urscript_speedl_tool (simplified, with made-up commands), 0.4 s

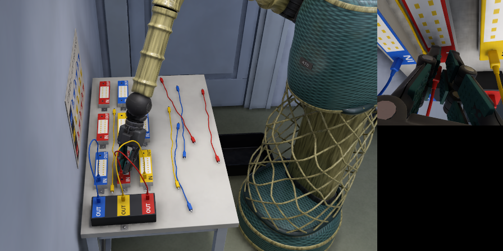R -171 1151 1026, -20 87 -45, 92 0 -40, 11. Camera 1219, 3 68 74, 100 -4 0

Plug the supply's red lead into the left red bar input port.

speedl(in_tool([0.012, -0.003, 0.021, 0.00, 0.00, 0.00]), a=5)
rq_move(255)
